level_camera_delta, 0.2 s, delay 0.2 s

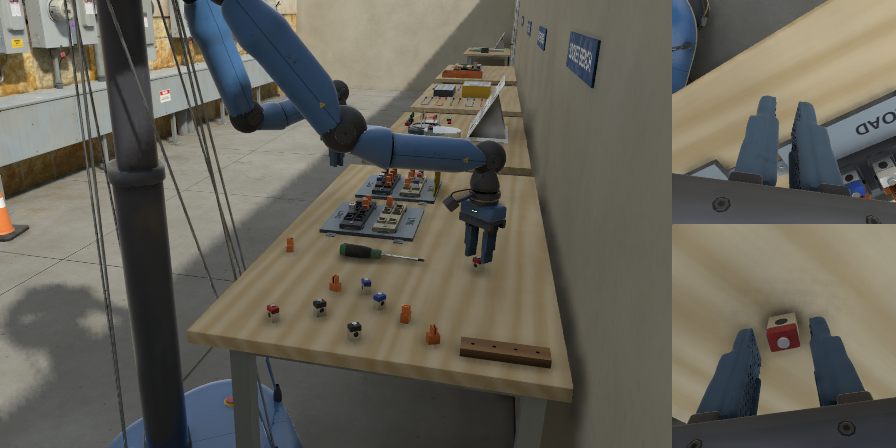R 328 523 1232, 0 100 0, -55 0 83, 38. L 4 467 1854, 0 100 1, 82 0 57, 14. Base. Camera 564, 0 34 94, 100 0 0

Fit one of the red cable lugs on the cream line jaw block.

R500512501500498500500 L500500500 B500500500
